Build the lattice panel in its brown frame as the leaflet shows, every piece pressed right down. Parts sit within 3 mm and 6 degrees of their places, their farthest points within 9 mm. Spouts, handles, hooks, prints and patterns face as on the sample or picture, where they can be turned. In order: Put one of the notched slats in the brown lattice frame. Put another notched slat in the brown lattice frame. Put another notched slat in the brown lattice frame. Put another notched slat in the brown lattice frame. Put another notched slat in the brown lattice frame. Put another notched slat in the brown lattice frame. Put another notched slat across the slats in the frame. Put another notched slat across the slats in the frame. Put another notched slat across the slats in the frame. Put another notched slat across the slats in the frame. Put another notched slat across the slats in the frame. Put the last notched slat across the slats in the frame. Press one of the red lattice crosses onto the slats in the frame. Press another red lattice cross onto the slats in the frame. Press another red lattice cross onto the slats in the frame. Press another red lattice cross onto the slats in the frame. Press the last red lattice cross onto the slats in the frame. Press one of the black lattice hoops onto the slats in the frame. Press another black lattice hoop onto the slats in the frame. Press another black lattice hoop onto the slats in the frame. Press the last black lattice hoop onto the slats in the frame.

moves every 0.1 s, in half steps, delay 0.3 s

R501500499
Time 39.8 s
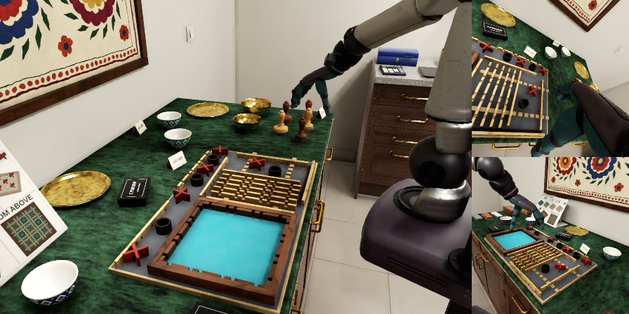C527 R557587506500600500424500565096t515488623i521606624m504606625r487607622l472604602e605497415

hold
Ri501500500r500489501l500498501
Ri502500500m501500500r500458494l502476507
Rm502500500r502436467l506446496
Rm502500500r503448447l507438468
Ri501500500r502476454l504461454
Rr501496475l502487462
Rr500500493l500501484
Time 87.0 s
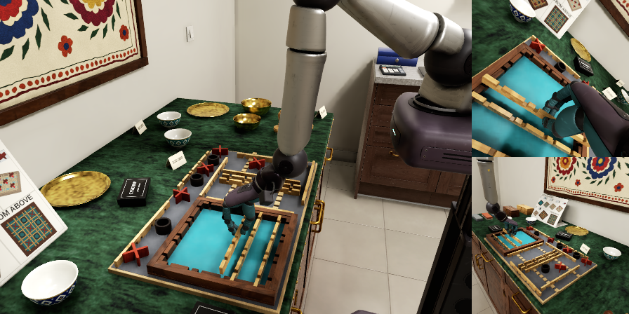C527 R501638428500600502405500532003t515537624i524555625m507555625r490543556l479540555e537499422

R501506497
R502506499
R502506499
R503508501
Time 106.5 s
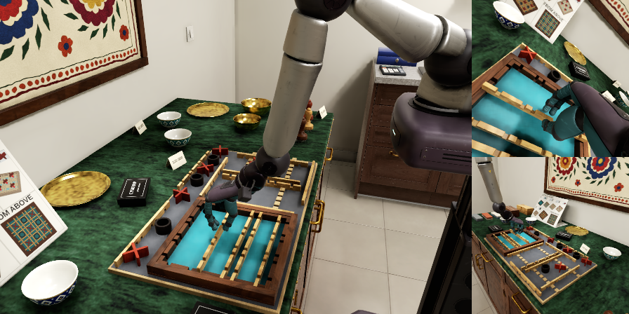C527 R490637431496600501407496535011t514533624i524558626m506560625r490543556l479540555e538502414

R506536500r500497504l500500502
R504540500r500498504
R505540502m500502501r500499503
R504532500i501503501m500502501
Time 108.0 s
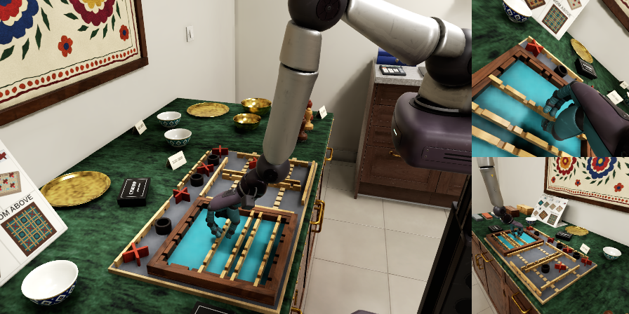C527 R491644431498600500405498532010t515533624i523557624m506559624r490540565l479539559e535507416

R538458597500480500500i499495498m500497498r500500501l500500501
R548476619500470500500i498491497m500494497
R549490621500460500500
R546496617500456500500i499496499
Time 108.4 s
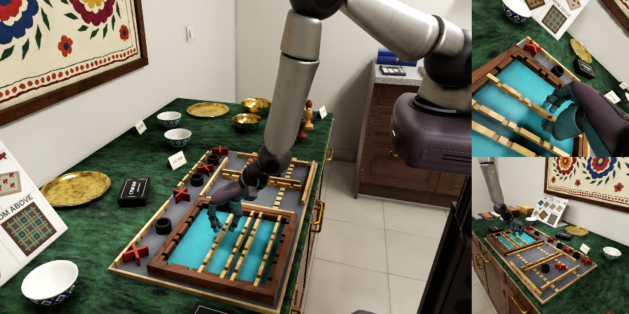C527 R494639434500600500405500530021t515533624i526571628m506567628r490540565l479539559e536501421

R543498605498452501500
R540498596498452501500
R536498587498452501500
R534500579500452500500e559506630
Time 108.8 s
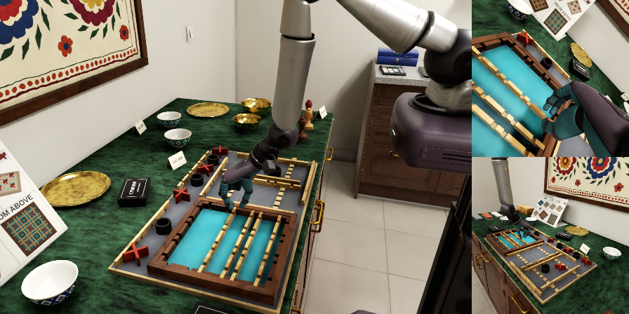C527 R500636452500600501401500514014t515533624i524562625m506562625r490540566l478539560e537497449

R530500574500452500500e562506616
R528500569500452500500e558510598
R526498565500452500500e550512577
R527500560500452500500
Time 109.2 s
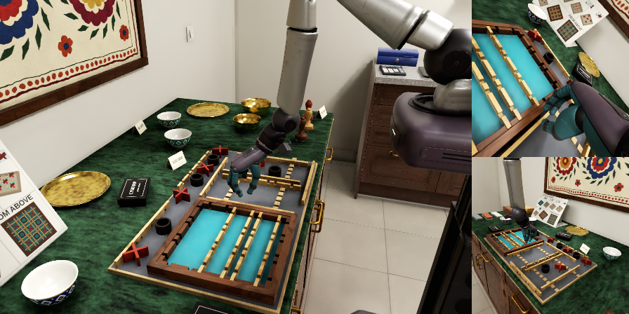C527 R506636468500600500401500486013t515533624i524561625m506561625r490540566l478539560e546497474

R525500555500450500500
R523500551499450498500
R524500547499450498500
R523500545499452498500
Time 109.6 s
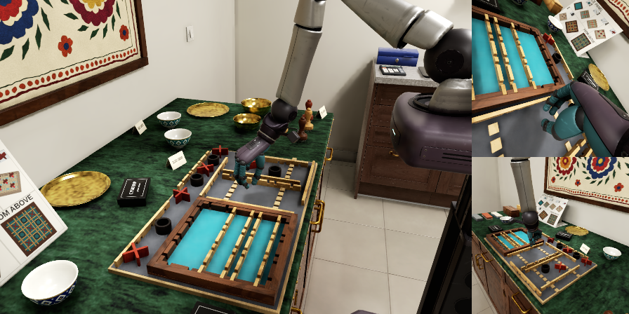C527 R511635481499600500410499457013t515533624i524561625m506561625r490540566l478539560e554499488

R520500544500452500500
R520500542500452500500
R520502542500452500500
R518504542500452500500
